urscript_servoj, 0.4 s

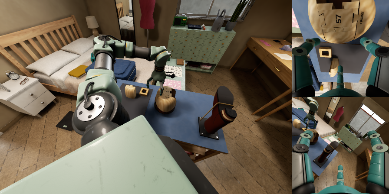R joints 37 58 -12 125 -85 52 -127, 462 -169 489, 43 90 -7, 90 -43 6, 142, tips 0 -82 147, 71 41 147, -71 41 147. L joints 102 77 -112 107 -119 94 -103, 409 455 202, 1 -1 -100, -25 -97 0, 114, tips 0 64 147, 54 -33 147, -58 -34 147. Torso joints 435. Base. Head 58 49. Camera 66 67 688, 35 56 -76, 85 -53 0
servoj([0.6438, 1.0146, -0.2025, 2.1874, -1.4810, 0.9099, -2.2178]) # right
rq_move(0) # right
set_thumb([0.000, -0.082, 0.147]) # right
set_index([0.071, 0.041, 0.147]) # right
set_middle([-0.071, 0.041, 0.147]) # right
servoj([1.7789, 1.3367, -1.9571, 1.8630, -2.0685, 1.6376, -1.7978]) # left
rq_move(51) # left
set_thumb([0.000, 0.064, 0.147]) # left
set_index([0.054, -0.033, 0.147]) # left
set_middle([-0.058, -0.034, 0.147]) # left
set_torso([0.435])
set_base([0.000, 0.000, 0.0000])
set_head([1.0079, 0.8541])

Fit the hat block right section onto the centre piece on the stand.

servoj([1.7850, 1.3526, -1.9563, 1.8863, -2.0962, 1.6443, -1.7616]) # left
set_index([0.056, -0.032, 0.147]) # left
set_middle([-0.057, -0.033, 0.147]) # left
set_base([0.000, 0.000, -0.0002])
